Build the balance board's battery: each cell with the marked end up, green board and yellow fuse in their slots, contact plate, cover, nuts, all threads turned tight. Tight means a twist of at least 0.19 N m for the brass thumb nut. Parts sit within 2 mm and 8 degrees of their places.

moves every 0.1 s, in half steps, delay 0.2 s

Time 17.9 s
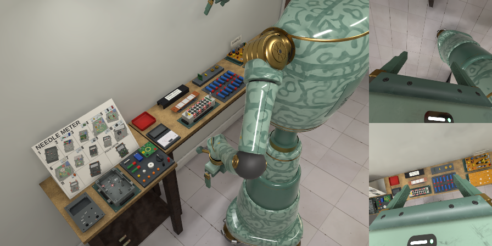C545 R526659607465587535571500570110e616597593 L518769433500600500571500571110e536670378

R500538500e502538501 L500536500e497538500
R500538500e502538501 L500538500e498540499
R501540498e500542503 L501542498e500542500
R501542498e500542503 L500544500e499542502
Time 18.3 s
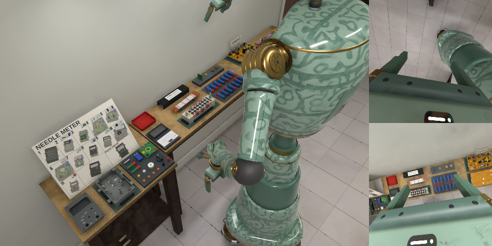C545 R526669607465587535571500571110e616608593 L518779433500600500571500571110e536681378

R502542501e500542503 L500542500e499540502
R502540501e500540503 L500538500e497538500
R500538500e500540503 L500536500e497538500
R500542500e499540504 L500540500e499540502
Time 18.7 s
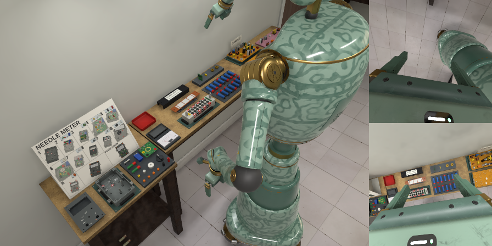C545 R526677607465587535571500571110e616615594 L518788433500600500571500570110e536688378

R500540500e500540503 L501542498e499540502
R500540500e500540503 L503540500e497540500
R501542498e499542504 L502542501e497542500
R501542498e501542506 L500542500e497542503
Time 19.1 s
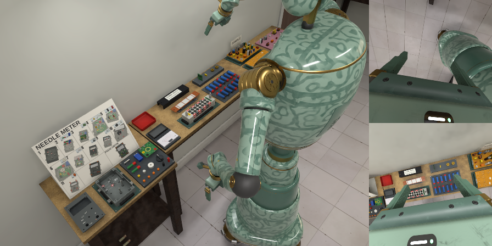C545 R526686607465587535571500570110e616624594 L518796433500600500571500570110e535696378

R500540500e501540506 L500540500e499538502
R500534500e499536504 L500534500e497534500
R501524498e502532504 L500526500e495530496
R501514498e503520503 L498516499e495520496
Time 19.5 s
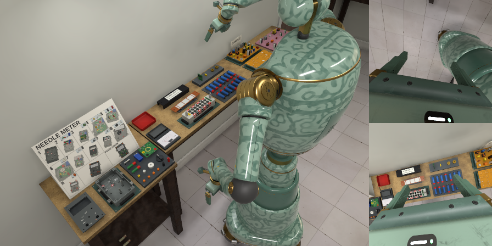C545 R526696607465587535571500571110e616633595 L518806433500600500571500570110e535705379

hold
hold
hold
hold
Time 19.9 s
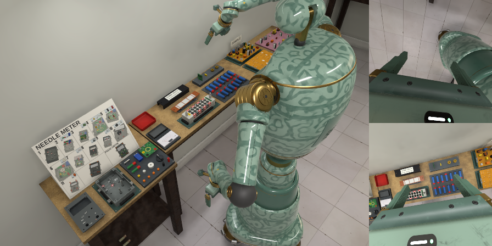C545 R526699607465587535571500570110e616638596 L518809433499600500571500571110e534709378

hold
hold
R500506500 L500504500
R500514500e500514503 L502512501e499512502
R500524500e500524503 L502522501e499522502
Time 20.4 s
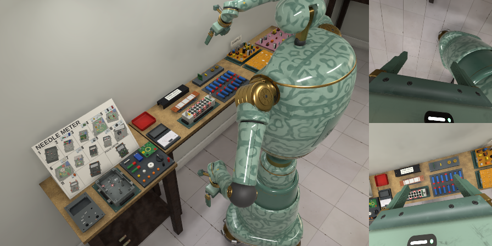C545 R526699607465587535571500570110e616638596 L518810433500600500571500570110e534710378

R500532500e501534506 L500532500e497530500
R499538502e499538507 L500538497e499536502
R500546500e499544507 L500546497e499542504
R500554500e498548509 L500554500e499546507
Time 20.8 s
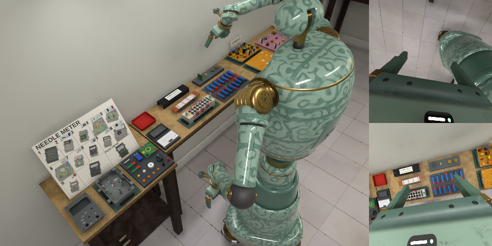C545 R526704607465587535571500571110e616642596 L518814433500600500571500571110e534714378

R500550500e498546509 L502548501e499544507
R502542501e499540507 L502540501500498500500e499538504
R500534500e499536507 L501534498e499534502
R501538498e498540509 L501538498e497536503
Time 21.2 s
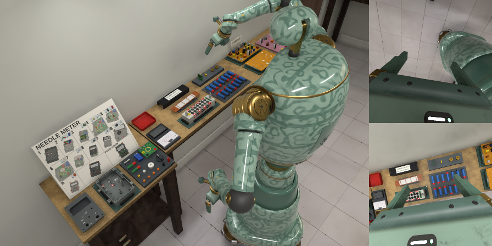C545 R526716607465587535571500571110e615653598 L518825433500600500571500570110e534723380

R500538500e498540509 L500538500e497536503
R500540500e498540509 L500540500e497536503
R500544500e498542509 L501542498e499538504
R500542500e498540509 L501540498e499538504
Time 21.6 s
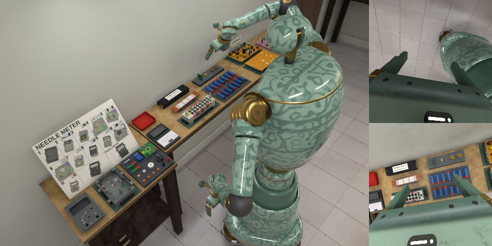C545 R526725607465587535571500570110e615663600 L518835433500600500570500571110e533733380

R500540500e498542509 L500540500498500499500e497538503
R500544500e497544510 L500542500e496540505
R500544500e498546512 L500544500e496538505
R500538500e498540512 L500540500e497534503
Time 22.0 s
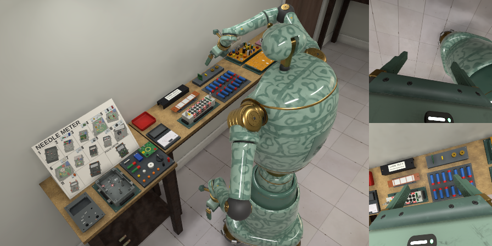C545 R526735607465587535571500570110e614673603 L519844432500600499570500571110e532741381

R501538498e497540510 L501540498e500534503
R501540498e497540510 L500538500e500534503
R500540500e498542512 L500538500e497534503
R500540500e497544513 L500540500e497534503
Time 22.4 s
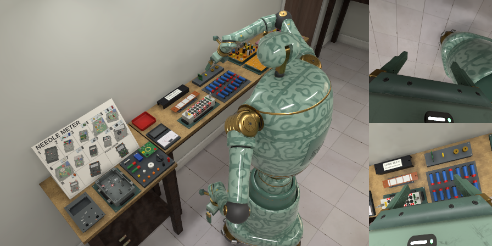C545 R526744607465587535571500570110e614682605 L519853432500600499570500571110e532749382

R500538500e498542512 L500540500e499534504
R500536500e498538512 L500538500e500532503
R501538498e498540512 L501538498e502534504
R501540498e497542513 L500540500502500501500e502534504
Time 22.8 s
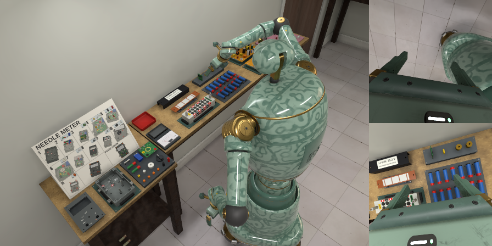C545 R526752607465587535571500570110e613691608 L518862432500600499570500571110e532757383

R500532500e498540512 L499536502e500532503
R501524498e501536511 L499526502e499526502
R501514498e501524508 L500516500e502516501
L500508500e504508501
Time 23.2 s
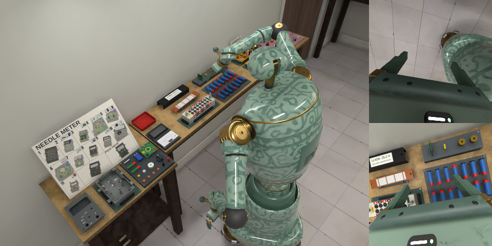C545 R526760607465587535571500571110e613698610 L518869432500600500570500571110e532762384

R501498498
hold
R500502500
hold
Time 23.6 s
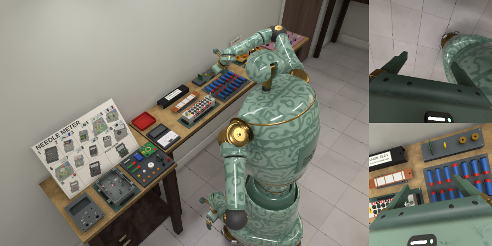C545 R526761607465587535571500571110e613701611 L518871433500600500570500571110e532765384

hold
hold
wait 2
R501526496502498501460
R499552492502498501460
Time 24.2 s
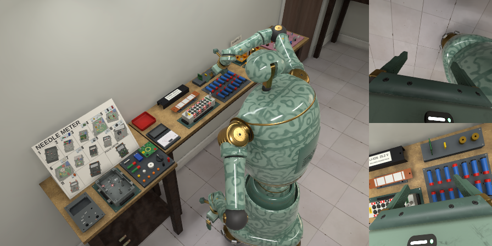C545 R526761607465587535571500571110e613701611 L518872433500600500570500571110e532765384

R499570489500498500460
R499576489
R501568493
R500552497
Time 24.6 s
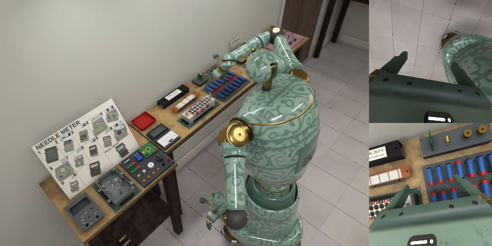C545 R526773605464587535570500571110e609708612 L518872433500600500570500571110e532765384

R501528498500500503460
R501510498500500503460
R501500498500500500460
R500498500500500500483
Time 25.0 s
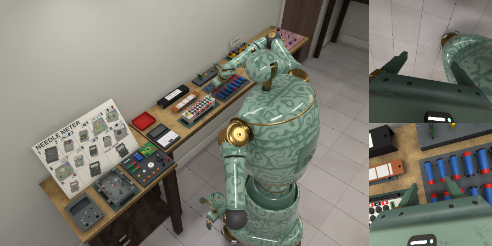C545 R526782604464586535570500571069e608712613 L518872433500600500570500571110e532765384

hold
hold
hold
hold
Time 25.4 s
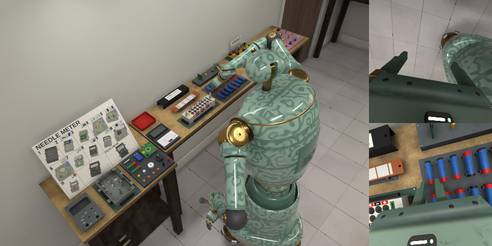C545 R526782604464586535570500571022e608712613 L518872433500600500570500571110e532765384

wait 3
R500518500498500499500
R500536500
R500534500
R501520498
R501508498
hold
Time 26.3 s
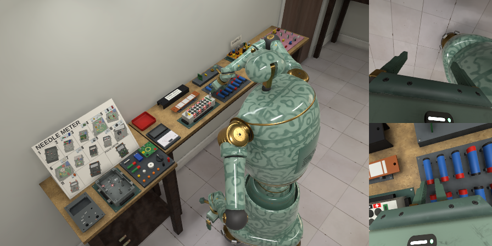C545 R526788605464587535570501571022e607715613 L518872433500600500570500571110e532765384

hold
R500500500500500500494
hold
R500500500500500500494
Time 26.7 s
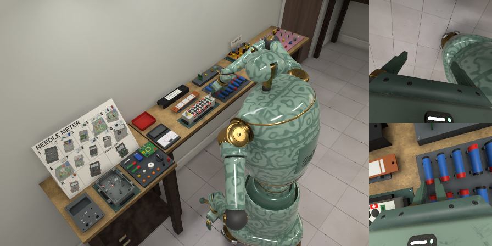C545 R526789604464587535570501571022e607716613 L518872433500600500570500571110e532765384

hold
R500496500
R498468496496502499500
R492438488488506498500
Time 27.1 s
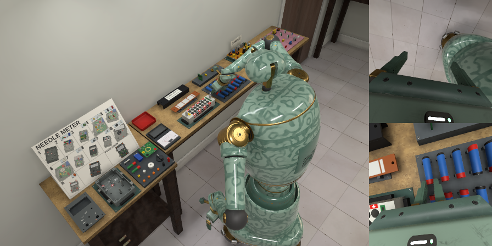C545 R526789604464587535570500571017e607716613 L518872433500600500570500571110e532765384

R481428469475514493500
R472434452460522489500
R467438442453524488500
R466438440452524490500
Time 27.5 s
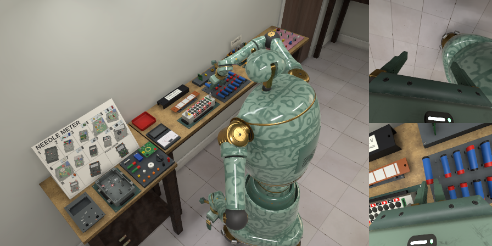C545 R522775598472594521577509563017e604709611 L518872433500600500570500571110e532765384

R466442440452524490500
R465448438453526488500
R465456438453526488500
R464460440452526490500
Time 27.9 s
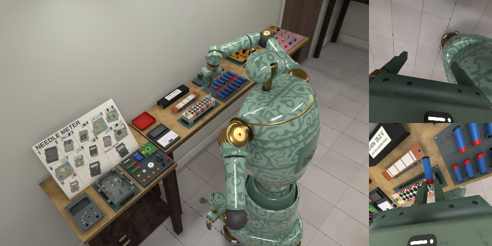C545 R516764586481598494587519545017e597707609 L518872433500600500570500571110e532765384

R464468440452526490500
R464476440452524490500
R464486440453524488500
R462490442453524488500
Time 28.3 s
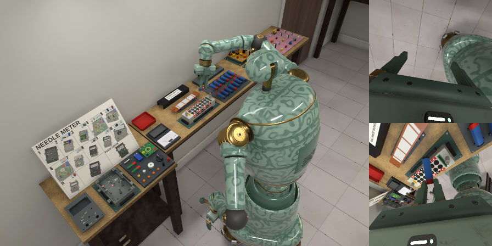C545 R508755571487590458596521516017e586711605 L518872433500600500570500571110e532765384

R462492442452526490500
R462492442452526490500
R462492442452526490500
R463496444455524489500
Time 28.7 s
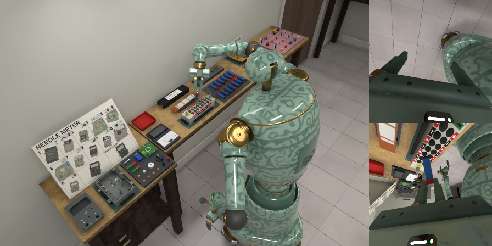C545 R499753558485571431599512492017e579722602 L518872433500600500570500571110e532765384

R470512458463520491500
R480528471475514496500
R491522485
R498508496497502500500
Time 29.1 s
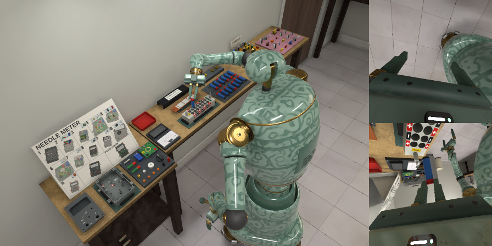C545 R493755550480553418597501477017e576731600 L518872433500600500570500571110e532765384

hold
hold
hold
hold
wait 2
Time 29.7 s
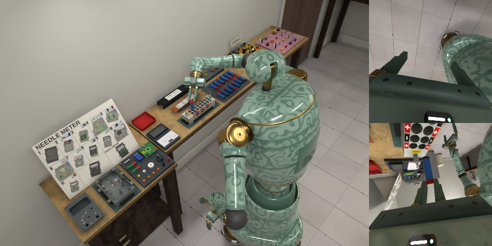C545 R493757549478550416597500475017e576735600 L518872433500600500570500571110e532765384

hold
R500498503499498502500
R499502504499498504500
R499516502
R500530500
R501534498
R501530498
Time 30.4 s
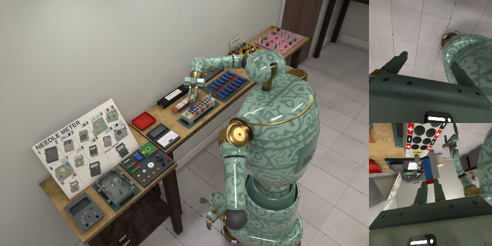C545 R492758549478549416597502475017e576736599 L518872433500600500570500571110e532765384

R501520498
hold
hold
R502498501
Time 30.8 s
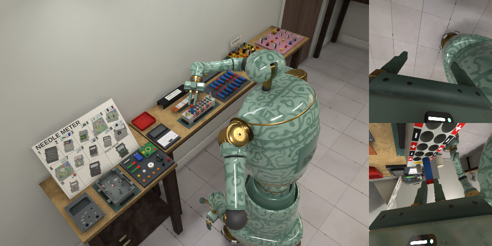C545 R492765549478549416597502475017e577739599 L518872433500600500570500571110e532765384

R502502501
R500520500
R501538498
R501538498
R501526498
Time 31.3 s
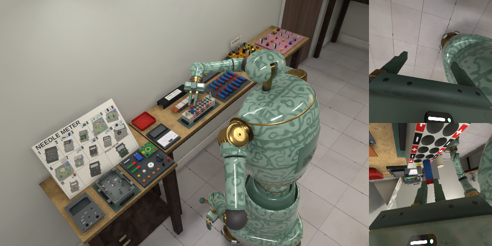C545 R492768549478549416597502475017e577741598 L518872433500600500570500571110e532765384

R501512498
hold
R500500500
hold
